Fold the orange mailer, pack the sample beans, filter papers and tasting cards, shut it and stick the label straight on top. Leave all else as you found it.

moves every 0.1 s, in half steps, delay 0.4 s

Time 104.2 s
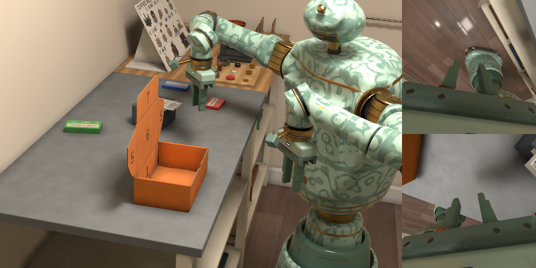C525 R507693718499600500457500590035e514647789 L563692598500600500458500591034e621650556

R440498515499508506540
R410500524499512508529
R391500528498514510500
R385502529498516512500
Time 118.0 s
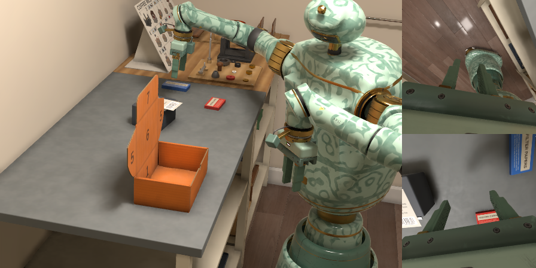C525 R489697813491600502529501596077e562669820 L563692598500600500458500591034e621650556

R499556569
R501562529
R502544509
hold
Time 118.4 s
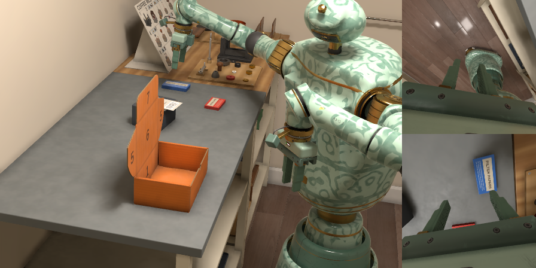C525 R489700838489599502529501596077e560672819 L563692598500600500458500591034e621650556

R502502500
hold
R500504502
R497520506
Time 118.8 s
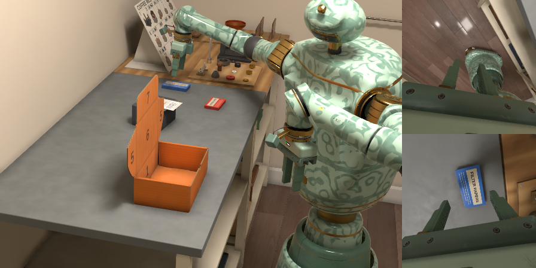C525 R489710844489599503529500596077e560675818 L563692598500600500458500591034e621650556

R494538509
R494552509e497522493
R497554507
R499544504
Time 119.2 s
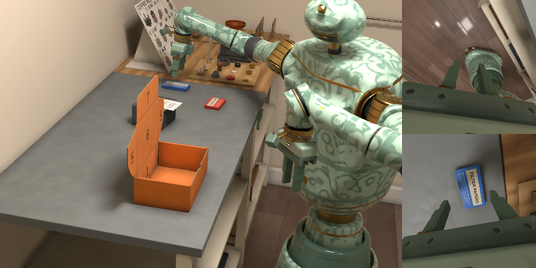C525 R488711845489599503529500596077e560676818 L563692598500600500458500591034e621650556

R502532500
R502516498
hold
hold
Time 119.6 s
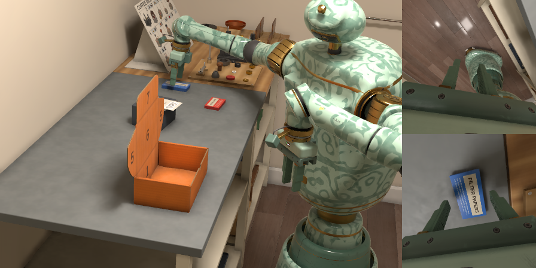C525 R487722846489599504529500596077e560679817 L563692598500600500458500591034e621650556

R500500500500500502495
hold
R500498500500502500495
R500498500
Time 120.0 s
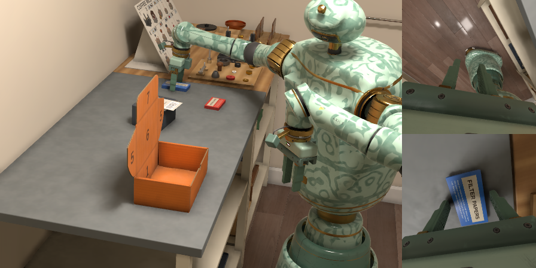C525 R487725846489599504529500596077e560680817 L563692598500600500458500591034e621650556

R500498500500500500495
hold
R502500500500500500495
hold
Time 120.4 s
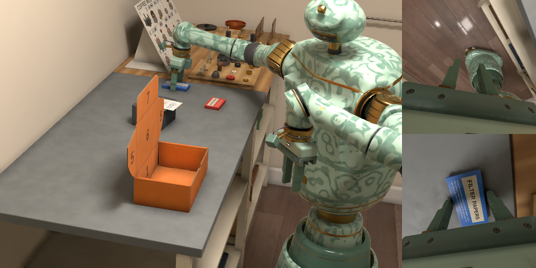C525 R487725846488599504530500595067e560680817 L563692598500600500458500591034e621650556

R500500500500500500495
hold
R500494500
R500466500500500500495
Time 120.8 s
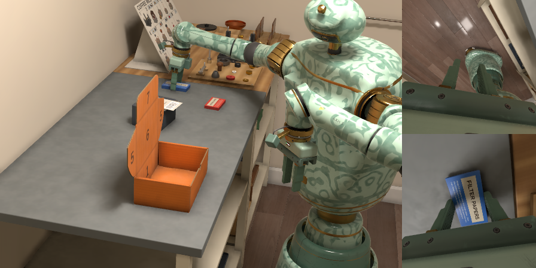C525 R487725846489599504530500595057e561680817 L563692598500600500458500591034e621650556

R500432500500500500495e493482503
R501400496500500500504e487472504
R501386486e485462505
R501402449e497468506
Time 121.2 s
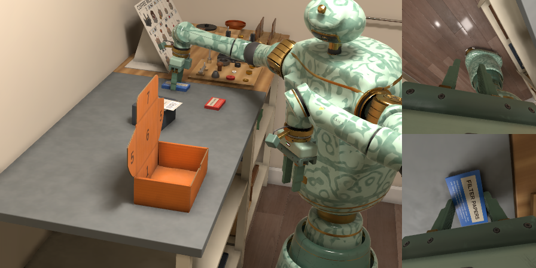C525 R487724846489599504530500595055e560679817 L563692598500600500458500591034e621650556

R502432411
R505466385
R508490373498500500500e519490506
R506500369e507490503
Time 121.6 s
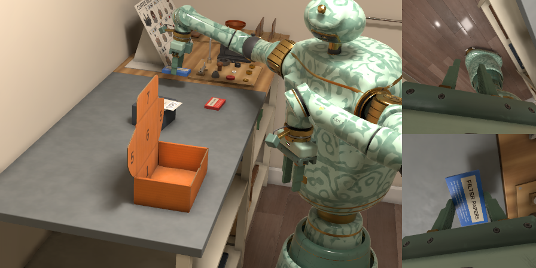C525 R487703844488599504530500595055e559673818 L563692598500600500458500591034e621650556

R507500367e496488501
R507500367e482482499
R505498365e470478496
R507500365e457474492
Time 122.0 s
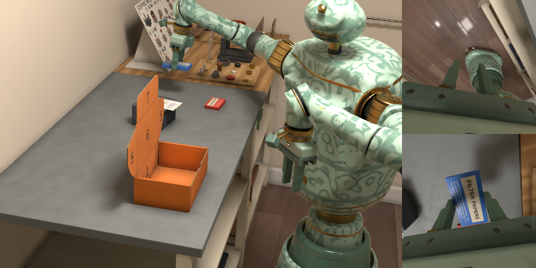C525 R488697820488599505530499595055e562670820 L563692598500600500458500591034e621650556

R506500369e449474488
R507500367e438470482
R507500367e428468474
R508500369
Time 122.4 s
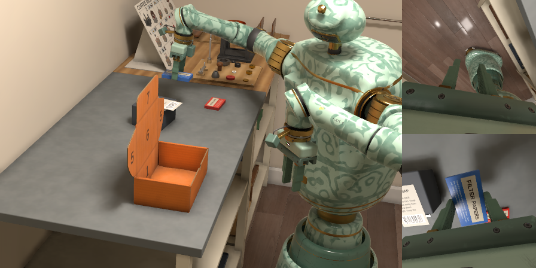C525 R489697792488599504530499595055e556666819 L563692598500600500458500591034e621650556

R509498367
R515498366498500502500
R521500368
R529500369
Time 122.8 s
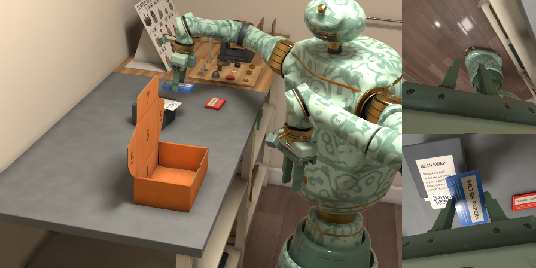C525 R490697764488599504530500595055e541659814 L563692598500600500458500591034e621650556

R535498370
R538498373
R538500375e431456391
R530500371e437460378
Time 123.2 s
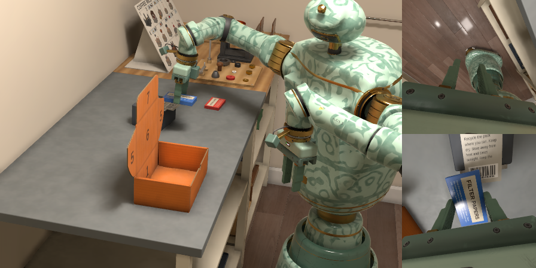C525 R494697733488599504530500595055e523651800 L563692598500600500458500591034e621650556

R516500371498498500500
R500502370498494500500
R484502371500494502500
R469502372500494502500
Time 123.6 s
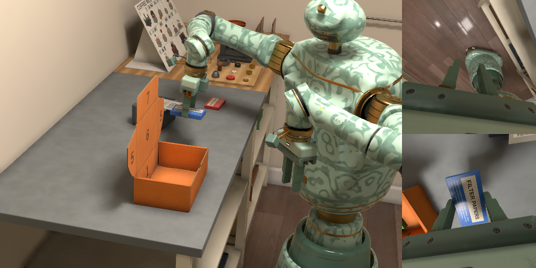C525 R501697710488599504530500596055e507643777 L563692598500600500458500591034e621650556

R460502377498494502500
R463500393498494502500
R471500417498494502500
R484498454
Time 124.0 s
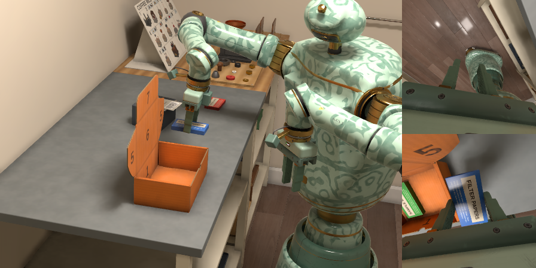C525 R500697683488599504527499596055e500640750 L563692598500600500458500591034e621650556

hold
R498500500
hold
R500504500
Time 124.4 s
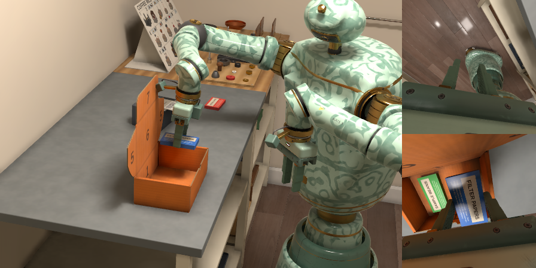C525 R493697663488599503522500597055e501641733 L563692598500600500458500591034e621650556

R500524500
R500550502500498500500e492540499
R500576502
R502592502500498500500
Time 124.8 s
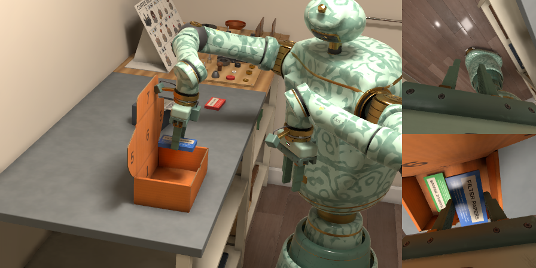C525 R493698662488599502522500597055e500642733 L563692598500600500458500591034e621650556

R502584500
R504568501
R502546500
R502528500
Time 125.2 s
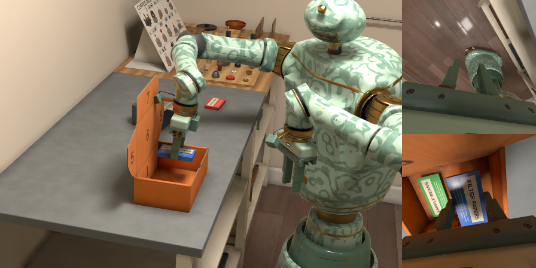C525 R492710662488599503522500598055e499652733 L563692598500600500458500591034e621650556

hold
R500502500
hold
hold
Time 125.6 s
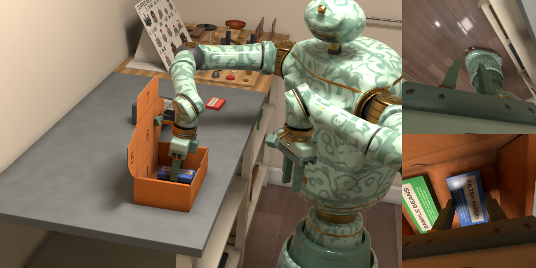C525 R493723662488599503521500598055e499659732 L563692598500600500458500591034e621650556

R500500502500500500522
hold
hold
R502498500
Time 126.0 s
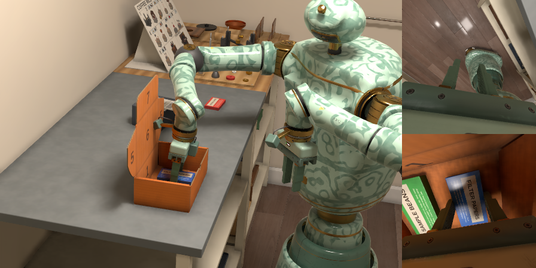C525 R493724662488599502521500598055e499659732 L563692598500600500458500591034e621650556

R502480500
R500450500
R500416500
R502388502
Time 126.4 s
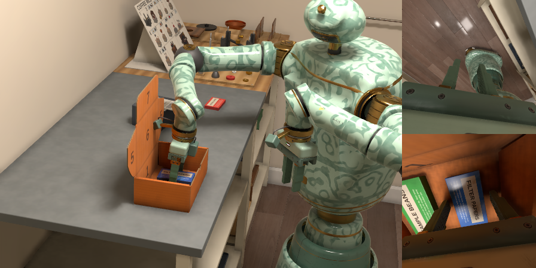C525 R493724662488599502521500598077e499659733 L563692598500600500458500591034e621650556

R509394526500496498500
R526428570501488494500e501462571
R537462607500480490500
R540482623500476488500
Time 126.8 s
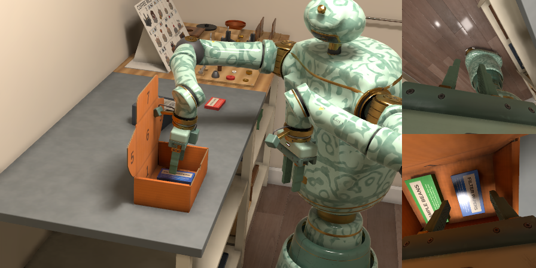C525 R493708662488599502521500598077e499649733 L563692598500600500458500591034e621650556

R537492629501472486500
R530494632500470488500
R518496634502468490500
R505498635503466493500
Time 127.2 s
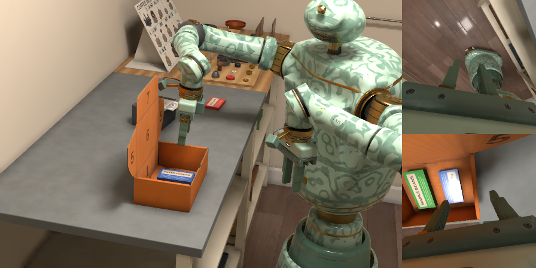C525 R499698681493600500509500600077e500644753 L563692598500600500458500591034e621650556

R494500631503466494500
R485502632501464496500
R483502633500460498500
R487502634502460498500
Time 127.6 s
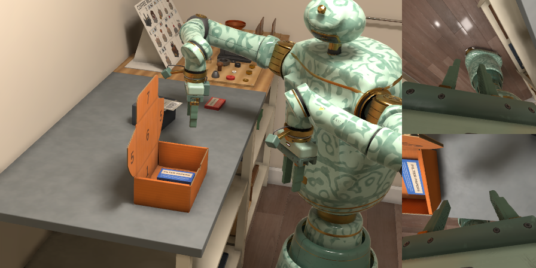C525 R502697708499600499485500599077e508648781 L563692598500600500458500591034e621650556

R498502632502460498500
R509502634502460498500
R524502635502458500500
R535502631502458500500
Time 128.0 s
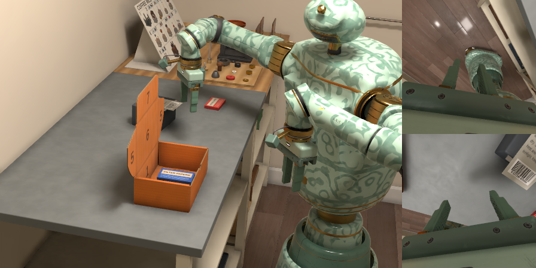C525 R499697736500600499459501591077e526654803 L563692598500600500458500591034e621650556

R546502625502460498500
R557502619502462498500
R564502616500462500500e631512518
R568504616500462500500e637502509
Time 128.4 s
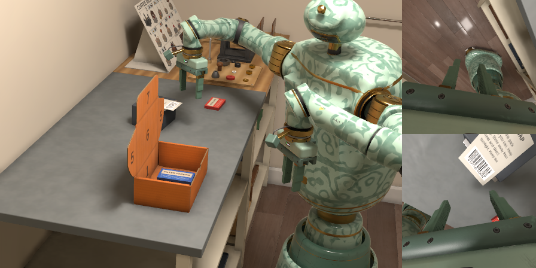C525 R504697767500600499431500573077e550660817 L563692598500600500458500591034e621650556

R568510615502462498500e625496497
R565526610502464498500e610516488
R550546583502472498500e578530484
R526564544
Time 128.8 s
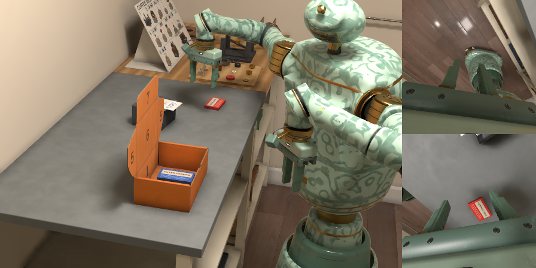C525 R515698788499600498416500554077e577663822 L563692598500600500458500591034e621650556

R510558514502496500500
R502530502
hold
hold
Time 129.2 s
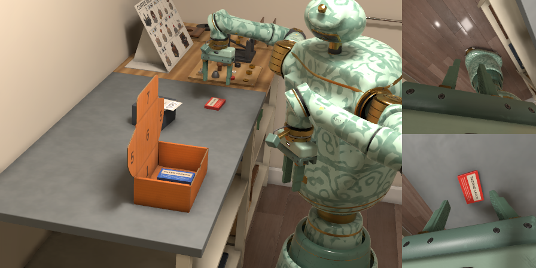C525 R525707805500600499407500537077e594669819 L564692598500600500458500591034e621650556

hold
R497520504500496498500
R495540505500494500500
R495552505500494500500e498544489
